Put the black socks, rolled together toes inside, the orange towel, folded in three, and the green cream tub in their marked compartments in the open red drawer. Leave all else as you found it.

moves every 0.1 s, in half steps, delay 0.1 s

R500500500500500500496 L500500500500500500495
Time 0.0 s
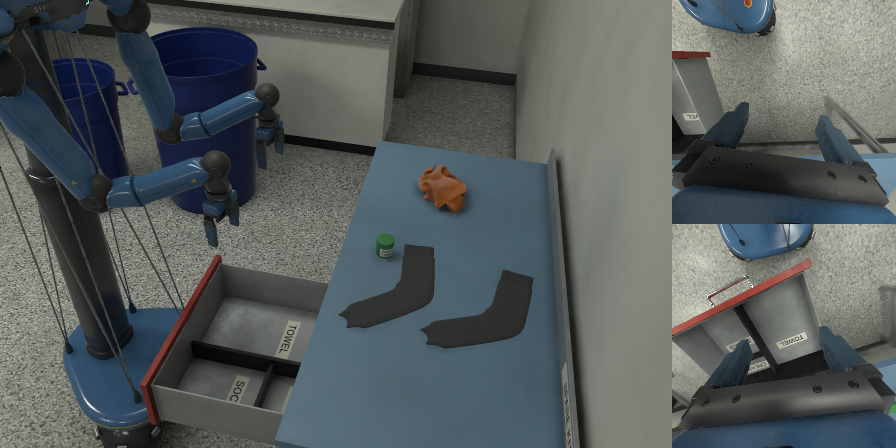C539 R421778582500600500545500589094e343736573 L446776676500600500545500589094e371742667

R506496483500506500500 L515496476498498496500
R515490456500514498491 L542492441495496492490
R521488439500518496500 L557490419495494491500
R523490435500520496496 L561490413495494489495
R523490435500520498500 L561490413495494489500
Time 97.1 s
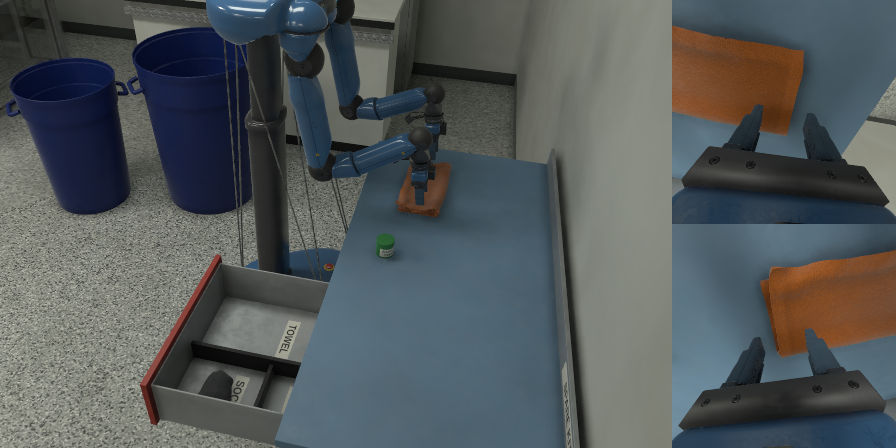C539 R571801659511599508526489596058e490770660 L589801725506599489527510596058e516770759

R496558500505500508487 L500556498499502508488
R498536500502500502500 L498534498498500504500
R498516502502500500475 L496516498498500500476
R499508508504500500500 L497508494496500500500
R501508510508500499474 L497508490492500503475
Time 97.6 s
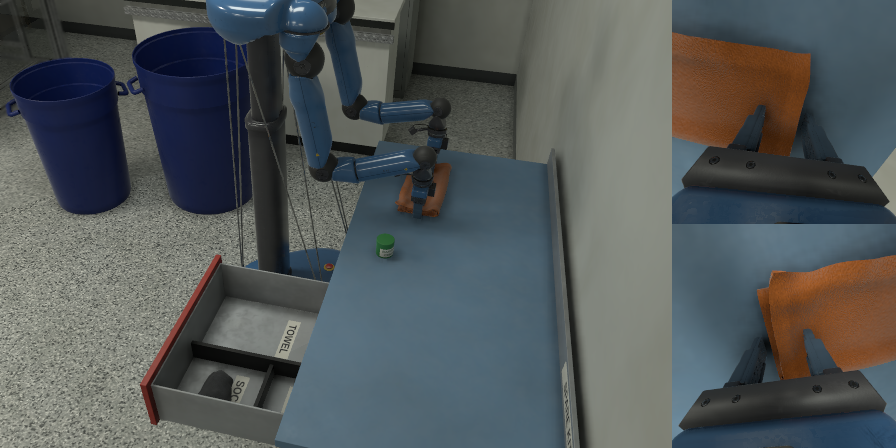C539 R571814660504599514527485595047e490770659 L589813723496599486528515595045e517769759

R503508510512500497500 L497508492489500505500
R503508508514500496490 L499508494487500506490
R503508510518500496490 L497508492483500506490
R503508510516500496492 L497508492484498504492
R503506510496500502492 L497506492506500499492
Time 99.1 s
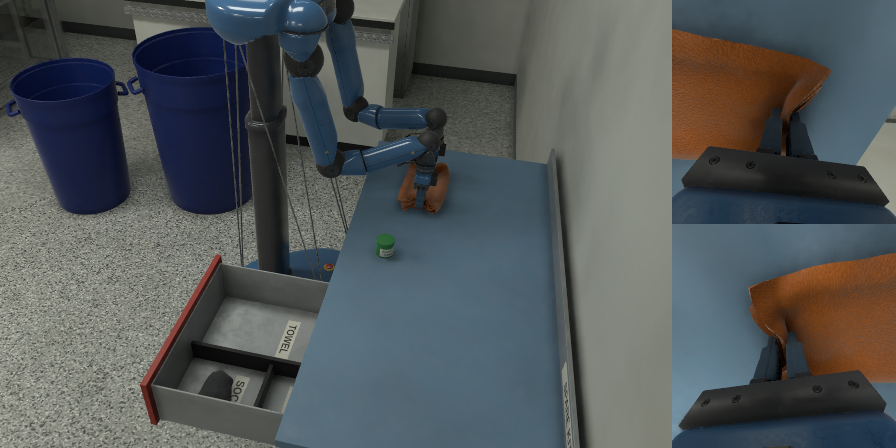C539 R572812665497599487528513595014e496769663 L587812718504599513527487595013e519768753

hold
R500500500500500498500 L500500500500500498500
R502466502502498486500 L500466498493500489500
R502430504503498473500 L500428496486502479500
R498412502505502469500 L495410492483502476500
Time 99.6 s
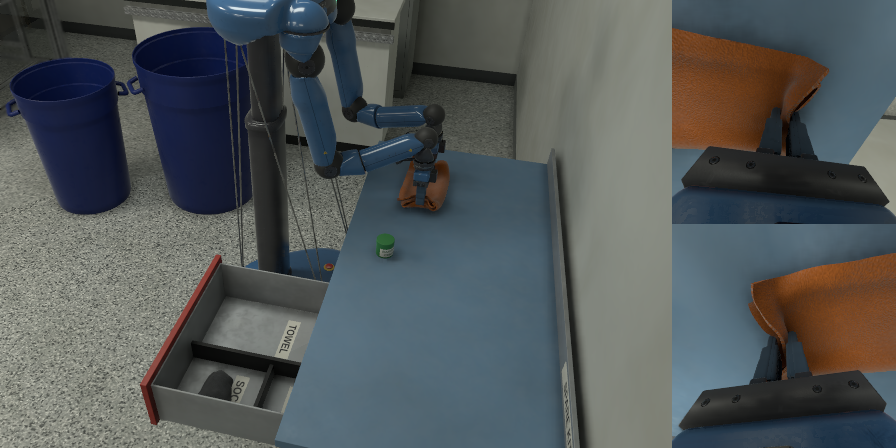C539 R572807665504599488528510595013e494770663 L588807718510599509527489596013e517769754

R490412499505504469500 L492412485483504476500
R480424486503508473500 L493426471488508479500
R473438471500514478500 L495438452490514485500
R461454454500522484500 L494454432495520489500
R449466441499528488500 L491466417499526492500
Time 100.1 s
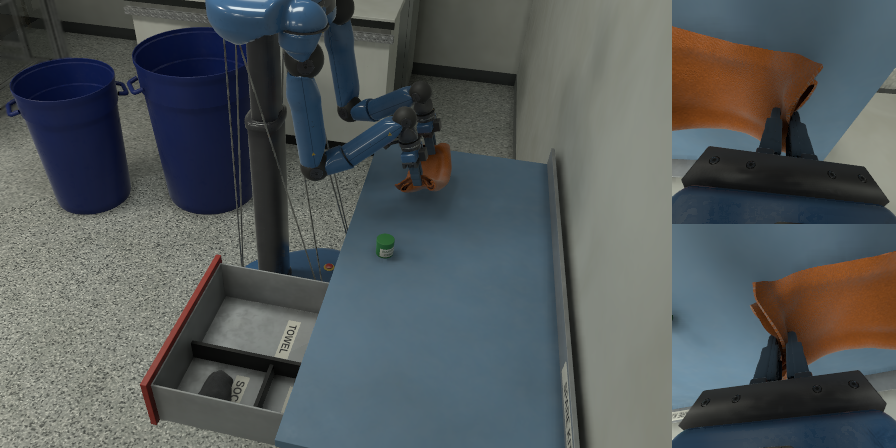C539 R567786662529595489537499593013e483771661 L586786709529596494534495594013e514770755

R442472434499530490500 L486472409501528494500
R438474434499530490500 L484472407501530494500
R438474434497530490500 L486474407501530494500
R445476440497528492500 L489476417499526494500
R468488465498518496500 L493486451500516498500
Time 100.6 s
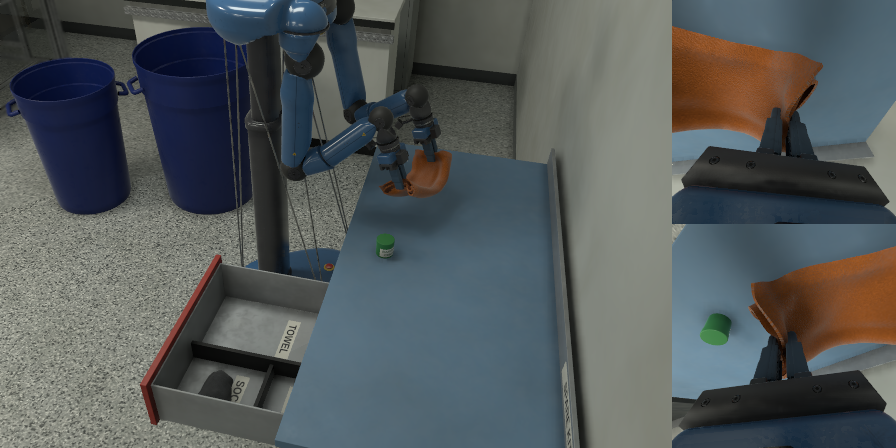C539 R551778644534592480562494579013e468771661 L582778684532594488557491581012e519767744

R491498491
hold
hold
hold
hold
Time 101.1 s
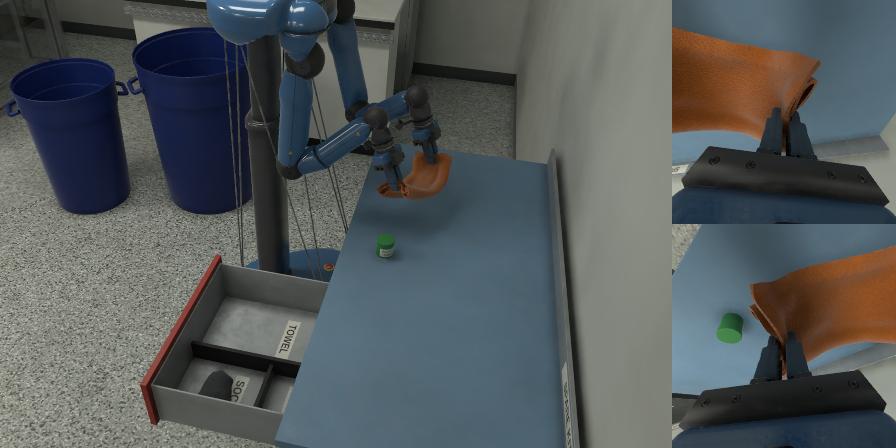C539 R548777641534591477566494575013e464771662 L581777680532594486561491579012e520765740

hold
hold
hold
hold
hold
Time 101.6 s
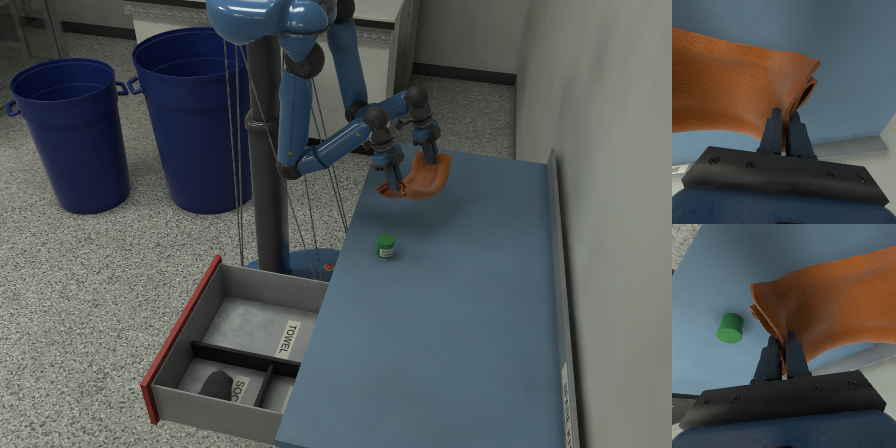C539 R548778641534591477566494575013e464771662 L581777680532594486561491579012e520765740

hold
hold
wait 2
B500499496
B500495483
B501490466
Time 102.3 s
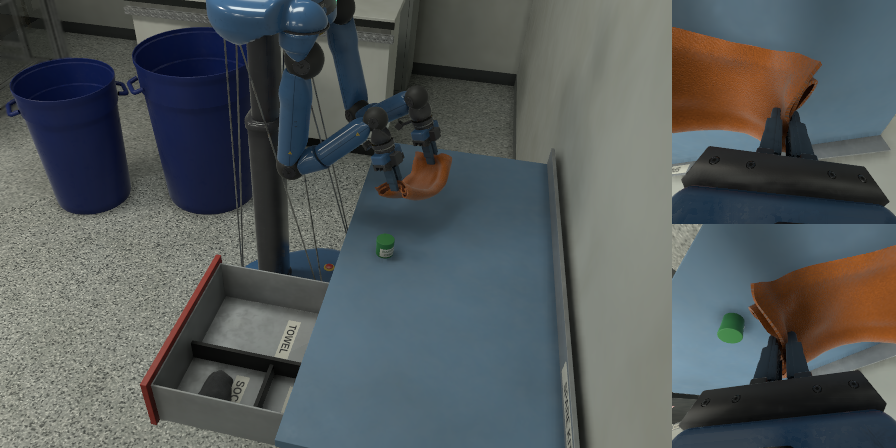C539 R548777640533591477566495575013e464771662 L581777679532594486562491578012e520765740

B501485451
B500482442
B500481437
B500482438
R498498502500500500495 B500484444
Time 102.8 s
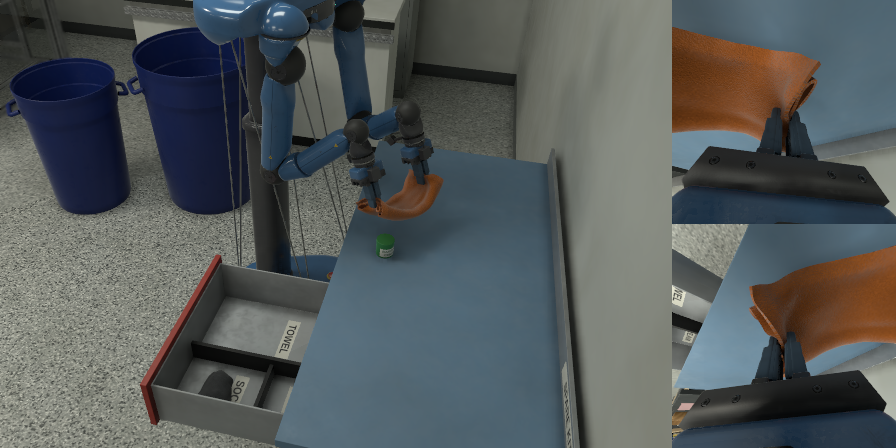C539 R527778616528592471580494559011e452771656 L568778647528594480577491564012e522765722

R501496506500500500495 B500487456
R503496506498500500495 B501492472
B501497488
R502500502 L504500502498500500500 B501499492
B503497485
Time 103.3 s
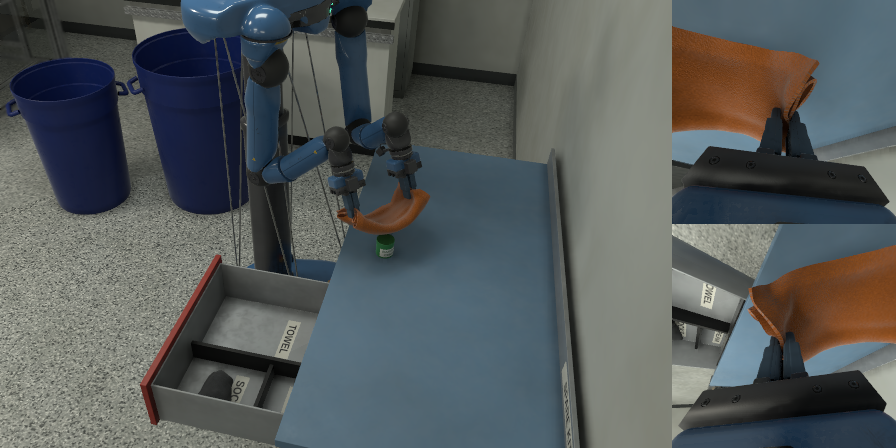C539 R514777605525591468587494549008e442771653 L557777630526594477584490554012e520765708

L500498502 B505493473
B507490462
R497502492502500500500 B508487451
R497502494 B509484443
B510483437
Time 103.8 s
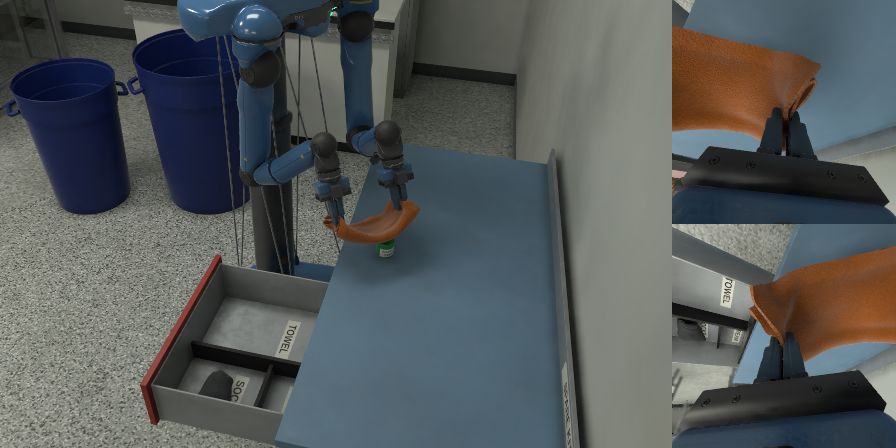C539 R500777593520591465593494537008e436771651 L547777612522594472590491542012e521766697

B511482431
B512482427
B512481425
B512480425
B512480427
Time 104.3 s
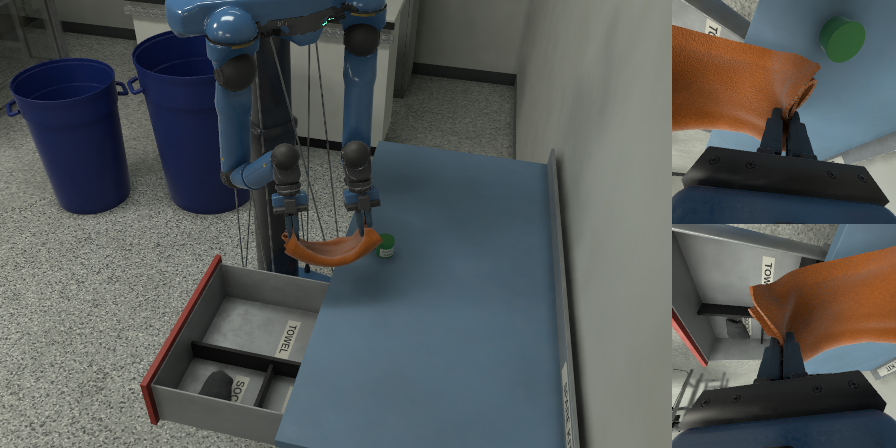C539 R467777575509592461599494510008e422771648 L517777581514594468598491515012e516766670

B511482429
B510483434
B509485441
B508487450
B507490459
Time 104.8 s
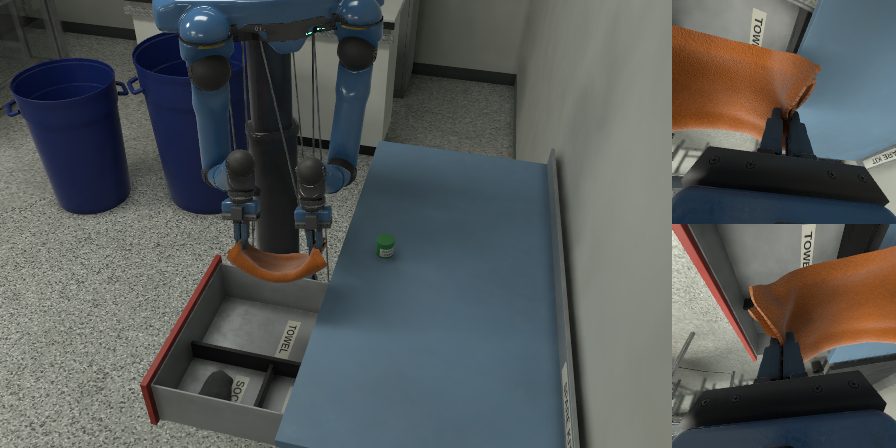C539 R432778567499592460599494485008e407771650 L483777560505594465599491490012e503765646

B506492468
L502500502 B504495479
B501498491
hold
hold
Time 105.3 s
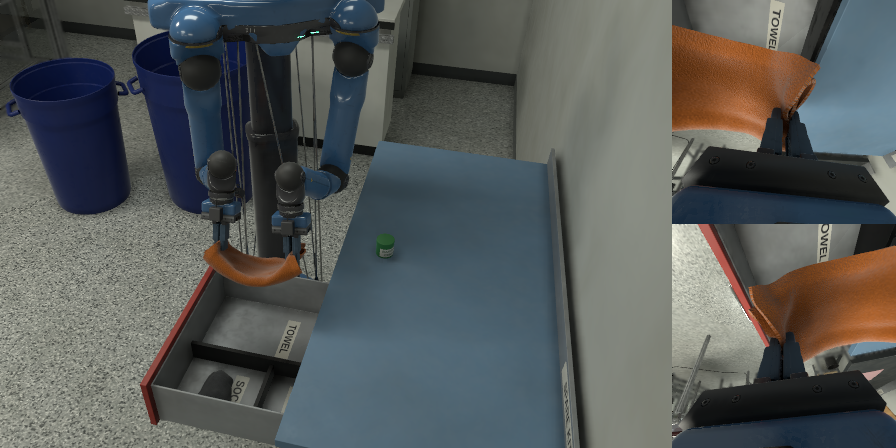C539 R421778567496592460597494476008e402771652 L470778555502594465598491481012e497766637

hold
R500500500500502500500
R498500498
hold
hold
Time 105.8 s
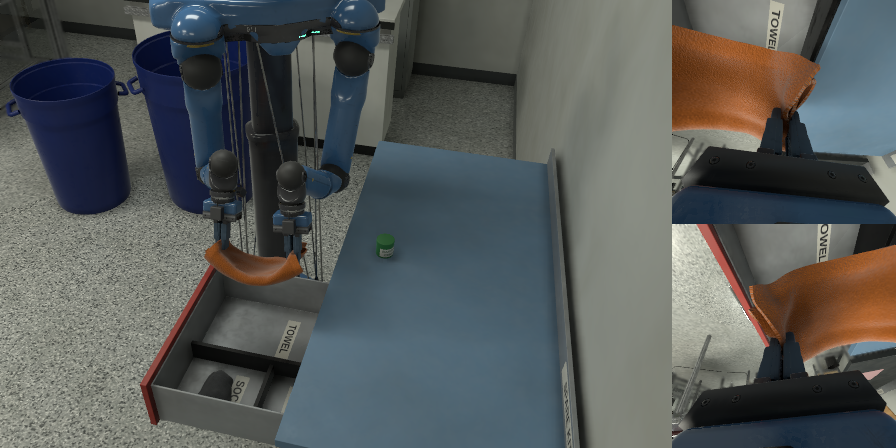C539 R421778567495592460597494476008e402771652 L471777556502594465598491482012e497766638

hold
hold
R498544502514502502500 L498544502513500494500
R496592502531502507500 L494592501527502491500
R496606500535500508500 L492606499529502491500
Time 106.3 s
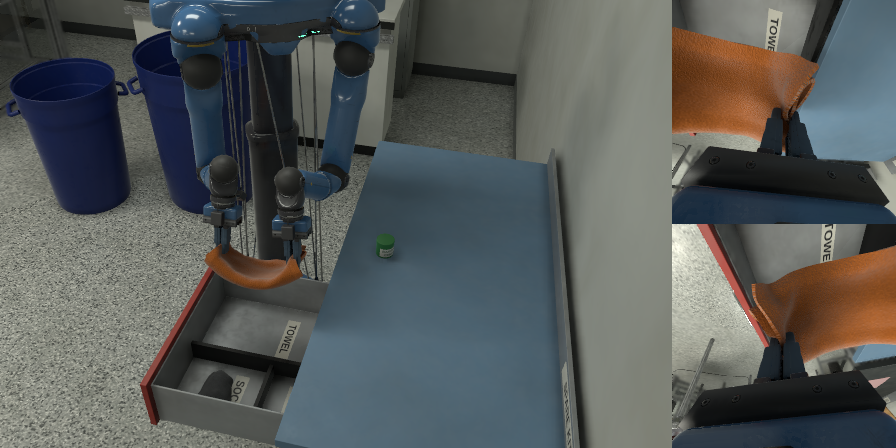C539 R421784568494594467597498475008e402771651 L471785556505596472598489481012e497765637

R496604500533500506500 L492604501529500491500
R496604502531502507500 L494604503525500491500
R496602504525502505500 L496600502519502494500
R498600504517500504500 L496600504512502497500
R498600502512500503500 L498602502506500497500
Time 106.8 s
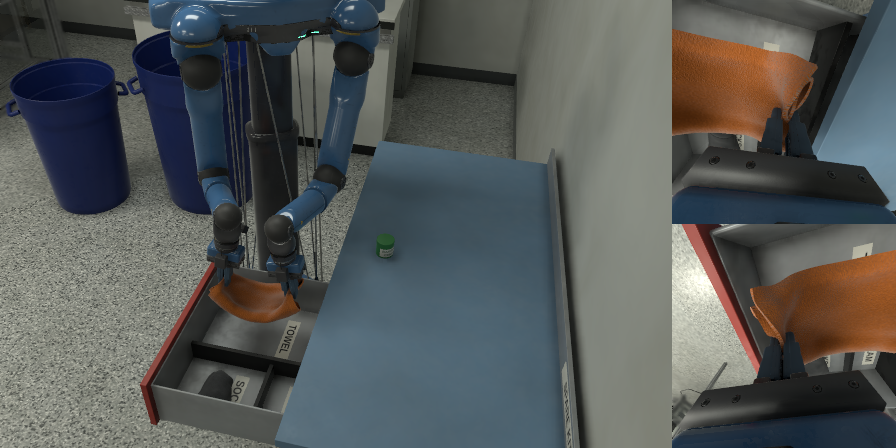C539 R420814568488599495596510475008e404771646 L469814556513599495596486477011e495763632

R500600502510500501500 L500602500
R500600500506500501500 L500600500
R498592500504500502500 L502592500
R496582500 L504582500
R494570503 L506572499500500502500
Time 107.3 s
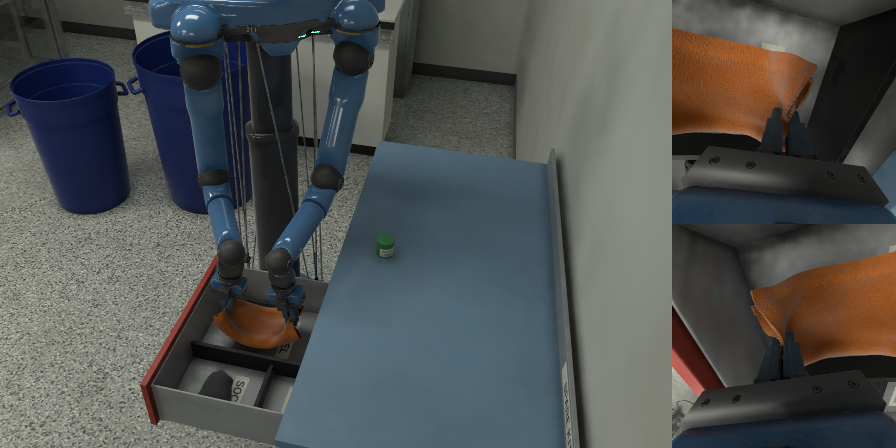C539 R420842568487599503596514476008e405771643 L469842556514599497596486477011e493761629

R494562503500500498500 L506562497
R494558501 L506558497500500502500
R494554501 L506554499
R496532500 L504532500500500502500
R498508500
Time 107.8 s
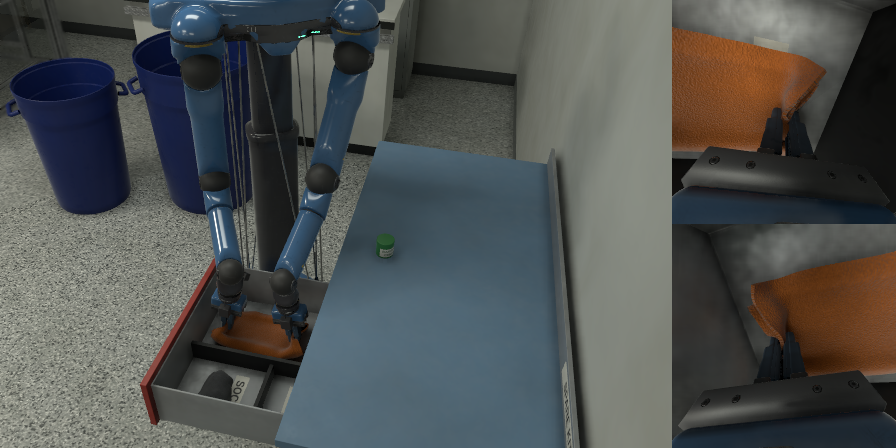C539 R418859569488599503596513476008e406771639 L471859556512599497596487477011e489754618

hold
L500500502
hold
L500500500
hold
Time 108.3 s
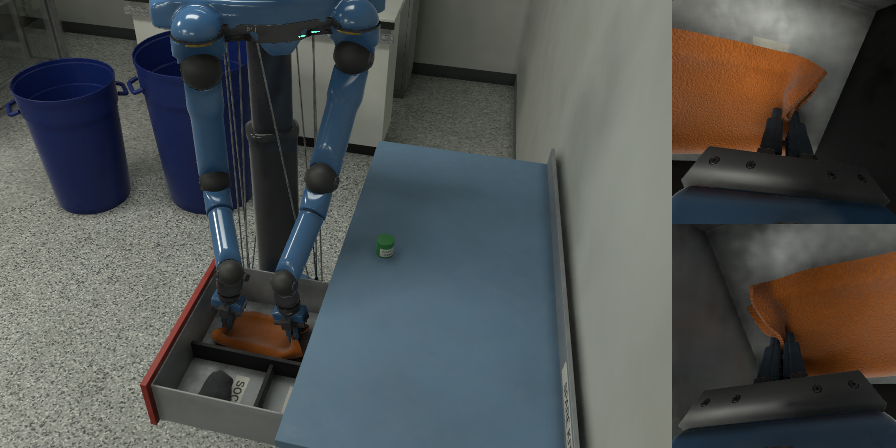C539 R418859569488599503596512476008e406771639 L471859556512599497596488477011e489753616

R500500500500500500513 L500500500500500500510
R496500502 L502500500
R494500503500500500534 L506498499500500500530
R494498501 L506498499
R494492501500500500516 L506492499500500500524
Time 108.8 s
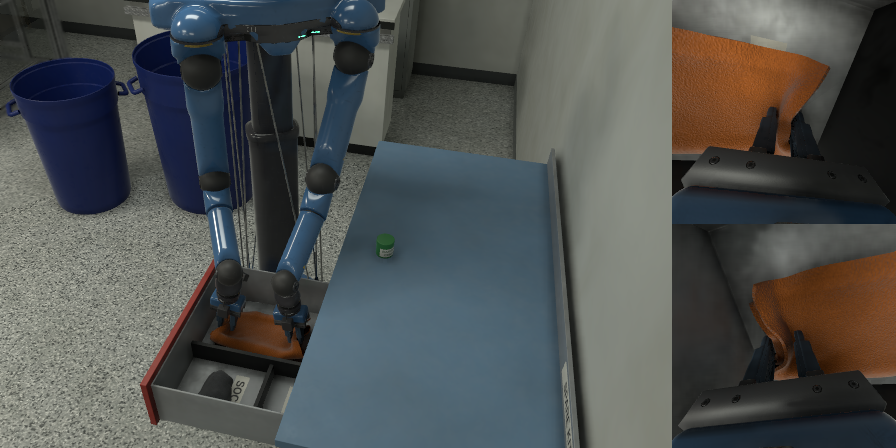C539 R417859569488599503596512476037e406771639 L472859556512599497596488477030e489753617

R498468500 L504470500500500498500
R502442500500500502503 L500442500
R502426502 L498424502500500498500
R504418502498500502504 L496416502500500498506
R504410500494500501500 L494410503
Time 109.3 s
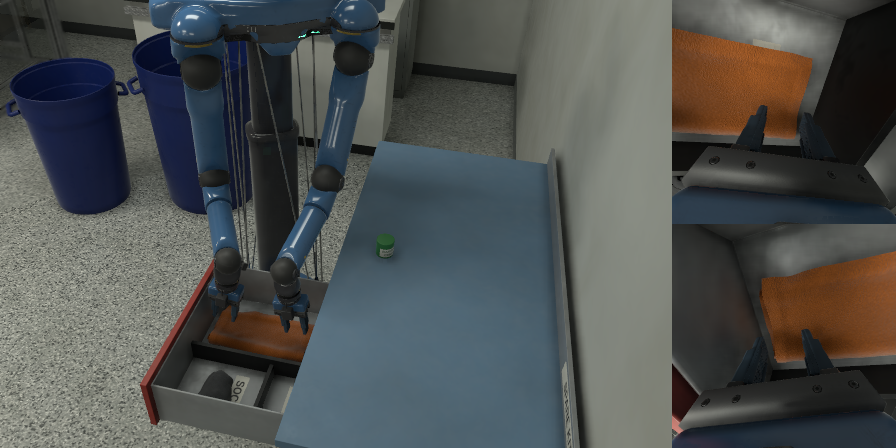C539 R417845569487599503596513476053e405771643 L472845556513599497596487477052e493760626

R504402500494500499504 L494402501500500498504
R506398499494500499500 L494400501
R506400499492500499503 L494398501500500500503
R506400497492500499500 L494398503
R506406499494500499500 L494406501
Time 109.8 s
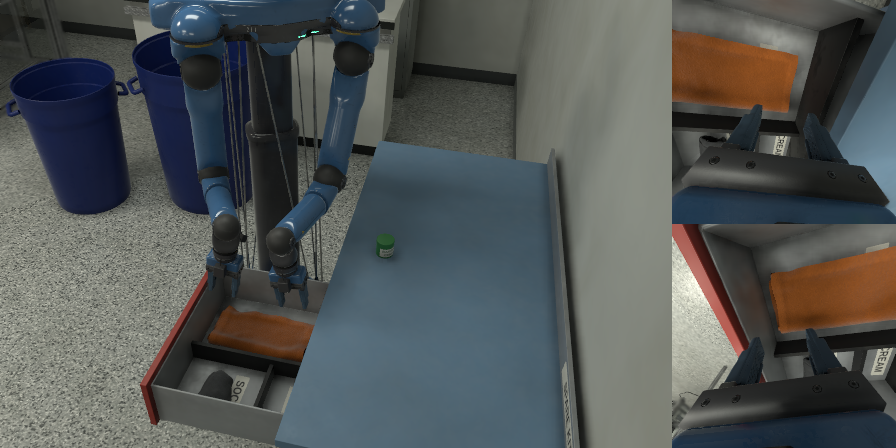C539 R418818569488599495596510476060e404771648 L470818556513599496596486477060e495763631

R504442500 L496442500
R500480498
R500498498 L500498498
hold
hold
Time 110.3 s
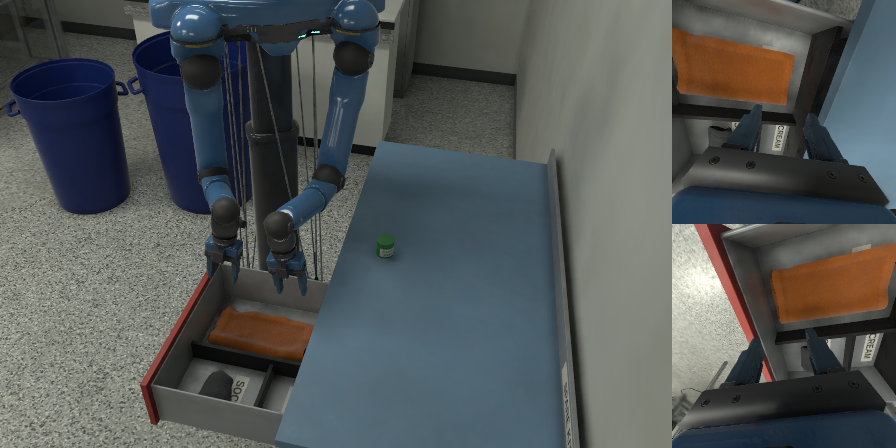C539 R419807569489599493596509475060e404771646 L470807556513599496596486477060e494762630

L500500502
R504474498492498499500 L504474500494500503500
R509426493475496497500 L510428497483498506500
R525418491473490493500 L538418500479496506500
R549450491485478494500 L583448509487492506500
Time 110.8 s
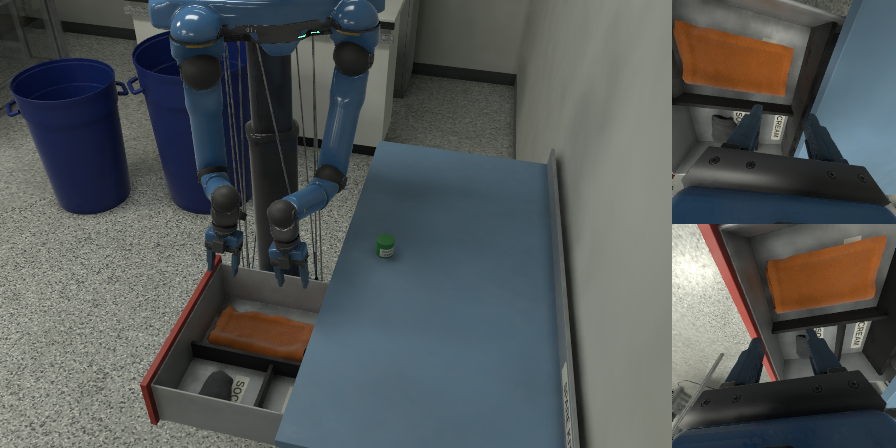C539 R421797567491598482597505477060e404771648 L472797555511599488597487479060e495763632

R565480489496470496500 L614478513492488503500
R575494486500466498500 L628492514494486503500
R577498489500466500500 L629494516496486502500
R578498493500464498500 L627494524496486500500
R579498501502464498500 L623494537496486498500
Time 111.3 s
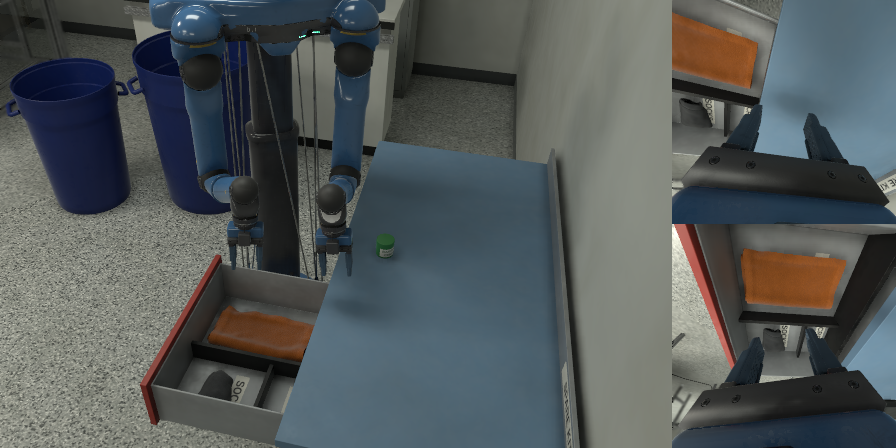C539 R440793564499597476600502507060e405771642 L504792559509598482599490491060e507768641

R583496507502464498500 L620492547496486498500
R588496510500462498500 L617492553496484498500
R590498514500462498500 L613494560496484498500
R591498520502462498506 L608494570496484498506
R593496526500460498500 L601494579498484496500
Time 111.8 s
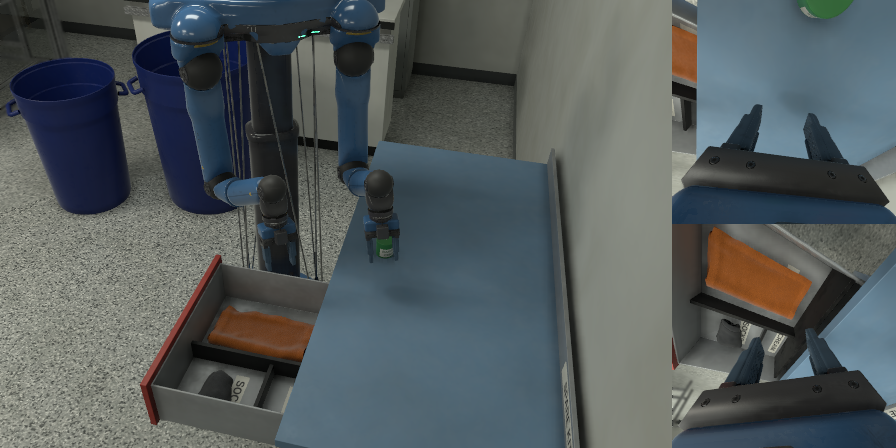C539 R464792567509597479591501542060e411771634 L537790574511597479599490506060e513770653

R597496536500460498520 L592494588500484496520
R597496544500458498500 L583492597500484496500
R598496548498458496515 L578492606498484496525
R598496551498458496500 L574494608500482496500
R575496540500468496500 L556496584500486496500
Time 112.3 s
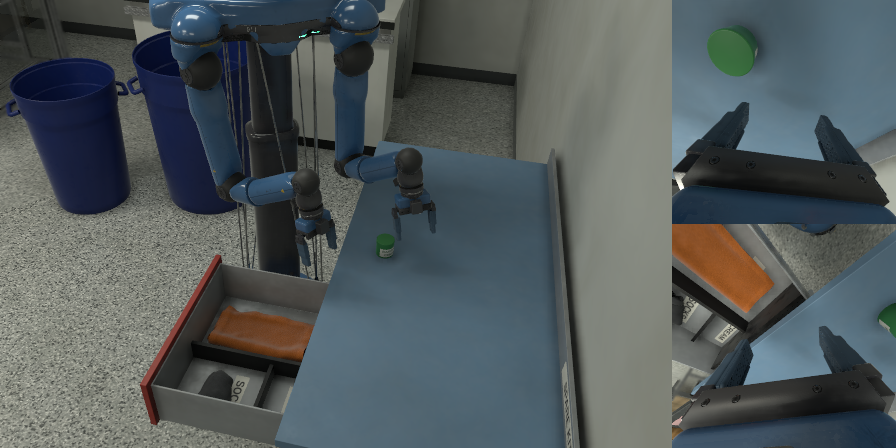C539 R491792578518597483567501574094e421769630 L561788600517596479597488521094e511771667

R534498518500486498500 L526498539
L505500508502498498500
R498500498
R498500498
hold
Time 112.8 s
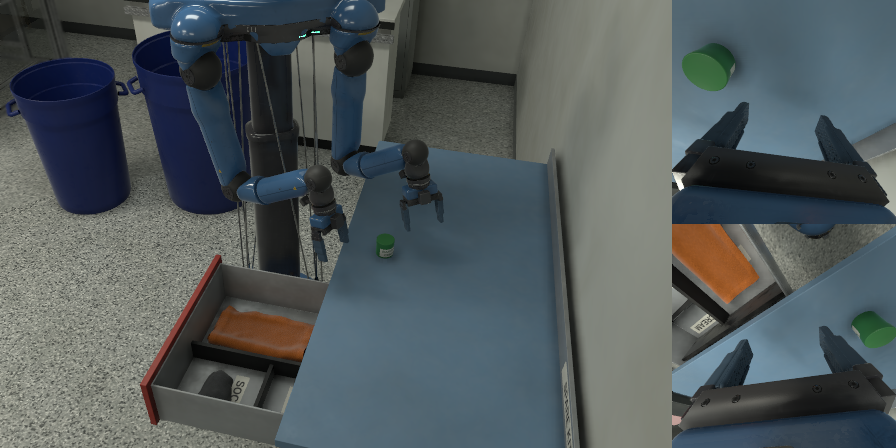C539 R499791582521597485559500581094e425768629 L566787608519596480596486526094e508771670

B500500501
B501500508
B502499521
B502498536
B503497549
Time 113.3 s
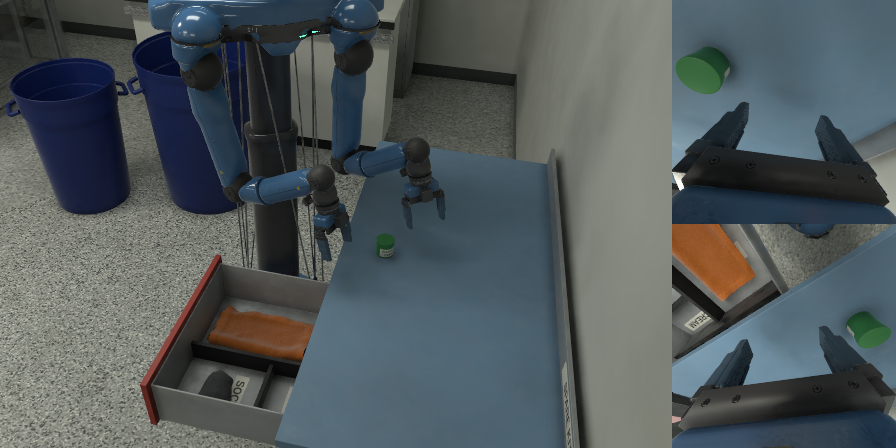C539 R503791583521597486556500583094e427768628 L569787613520596481594486530094e508771671

B504496559
B505496566
B505496569
B505497568
B505497564
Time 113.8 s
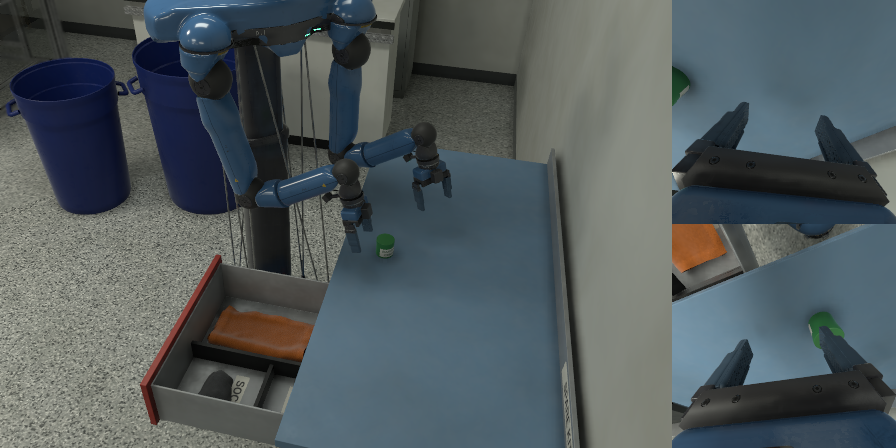C539 R522791595524597491534500594094e437768620 L579787639524596486584486552094e505771681

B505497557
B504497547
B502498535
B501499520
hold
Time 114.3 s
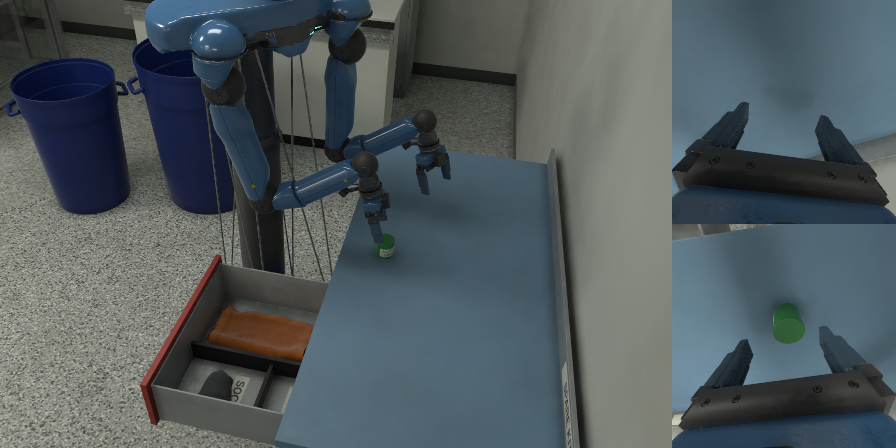C539 R534791606525597496516500599094e447768615 L582787661526596491574486566094e502771689

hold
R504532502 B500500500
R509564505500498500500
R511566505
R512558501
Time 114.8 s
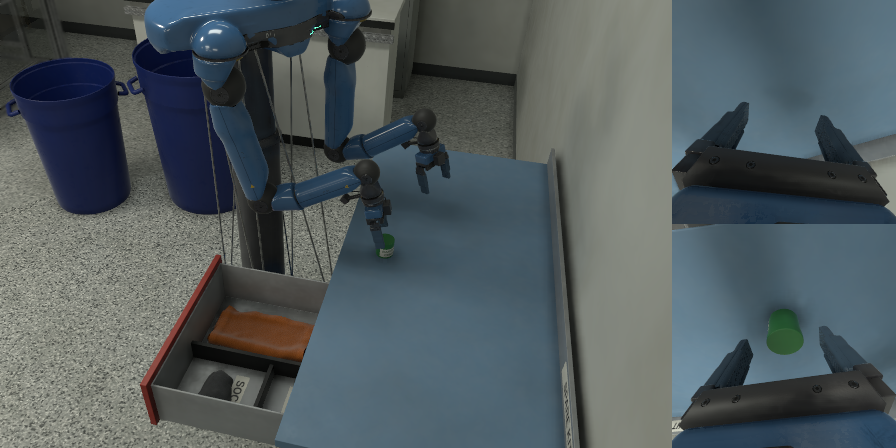C539 R536800607525597496515500599094e446769615 L582787661526596491573486567094e502771689

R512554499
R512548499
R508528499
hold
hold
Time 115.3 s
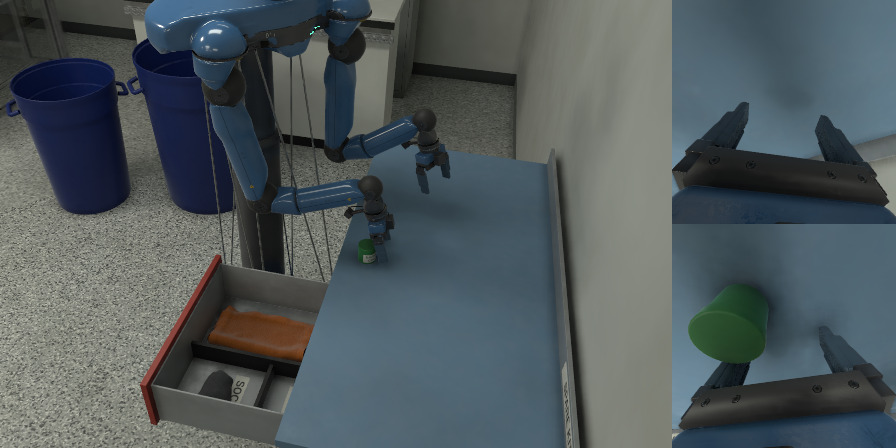C539 R539812607525597496515500599094e445769615 L582787661526596491573486567094e502771689

hold
R496498478500502500500
R491498459500506500500
R485500457500508500500
R476500466500506500500
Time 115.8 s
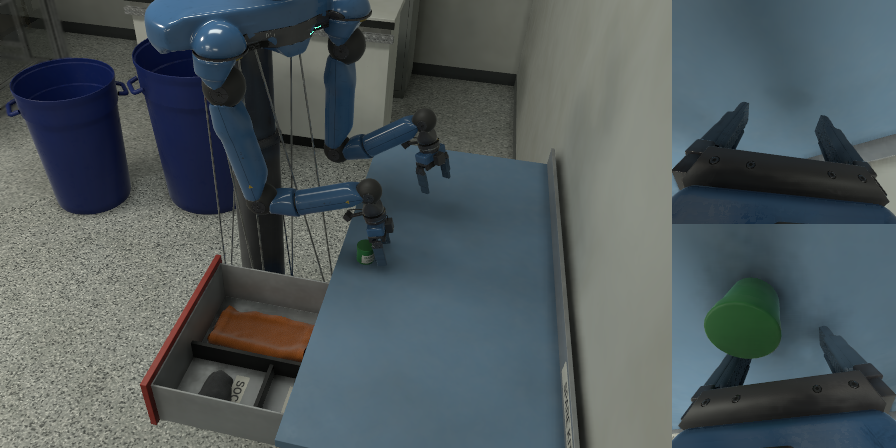C539 R537812601525597495518500598094e445769614 L582787661526596491573486567094e502771689

R466498484
R456498499
R451500507
R453502509
R473502507
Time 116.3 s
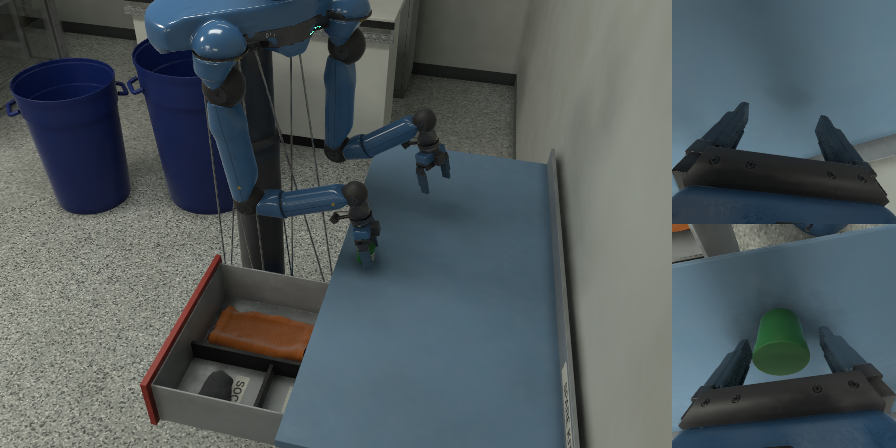C539 R526812599525597495519500598094e436771615 L582787661526596491573486567094e502771689

R492500503
hold
hold
R500500500500500500495
hold
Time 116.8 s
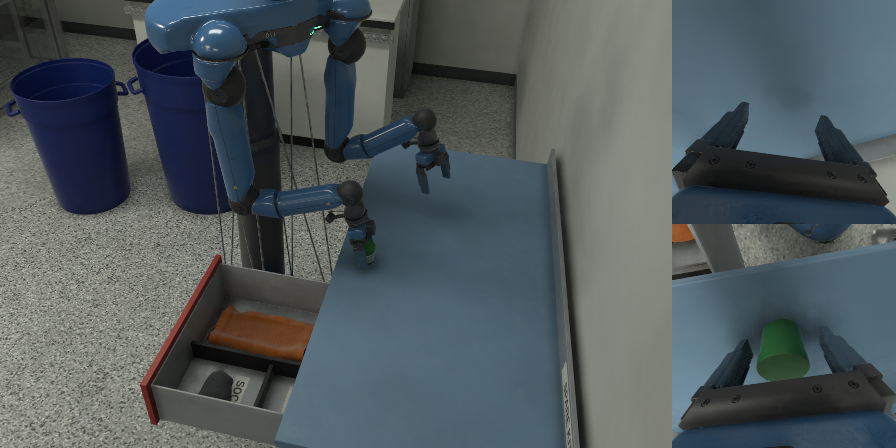C539 R524812600525597495519500598094e432771615 L583787661526596491573486567094e502771689

hold
hold
hold
hold
hold
R500498500500500500495
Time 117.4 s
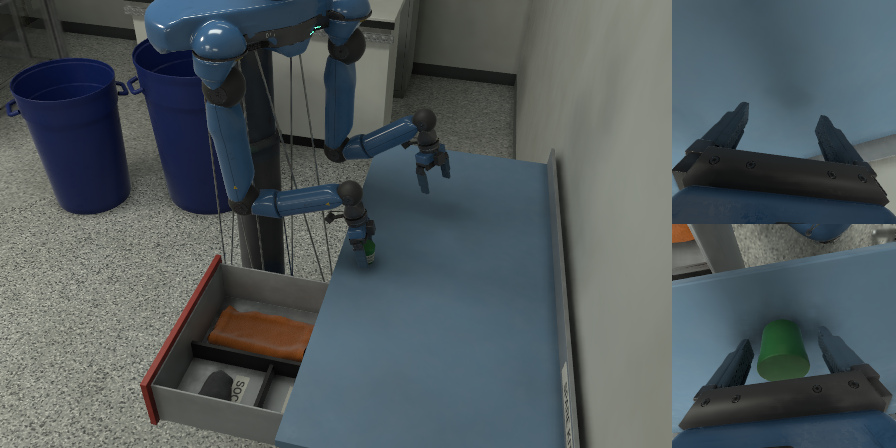C539 R524812600525597495519500598089e432771615 L582787661526596491573486567094e502771689

hold
R500500500500500500495
hold
R500500500500500500495
hold
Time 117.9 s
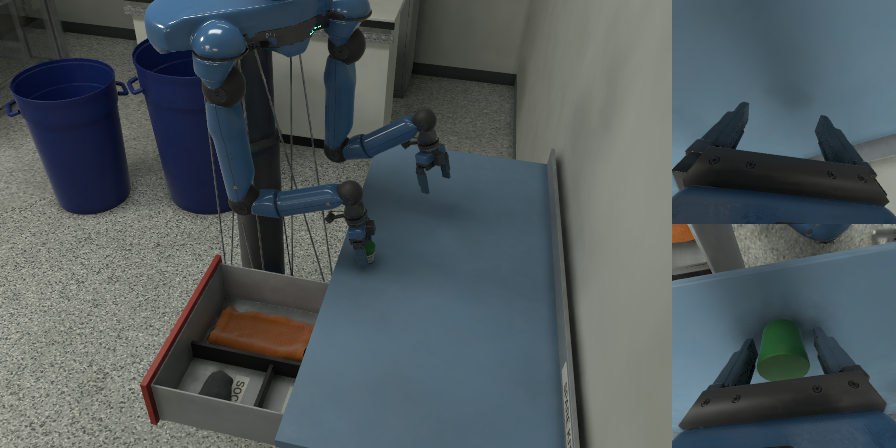C539 R524812600525597495519500598079e432771615 L582787661526596491573486567094e502771689

R500500500500500500495
hold
R500498500500500500495
hold
R500500500500500500495
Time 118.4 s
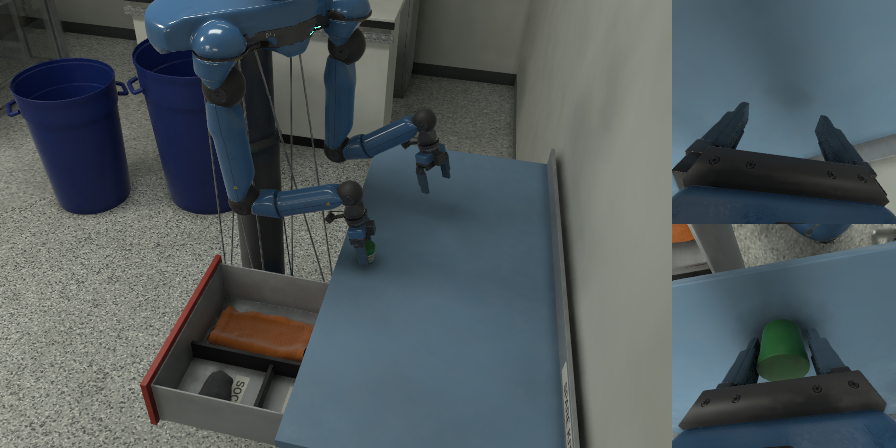C539 R524812600525597495519500598064e432771615 L582787661526596491573486567094e502771689

hold
R500500500500500500495
hold
hold
hold
R500500500500500500495
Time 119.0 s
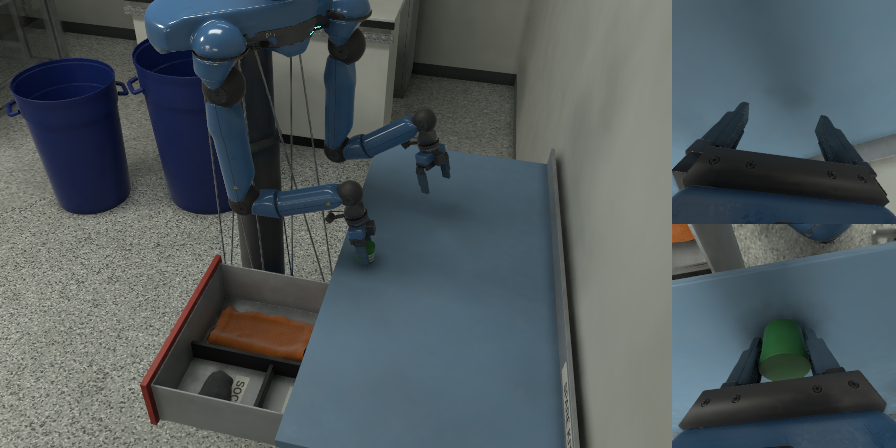C539 R524812599525597495519500598057e432771615 L582787661526596491573486567094e502771689

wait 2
R487468473
R474440447500502500505
R462448430
R455470418
R450484413
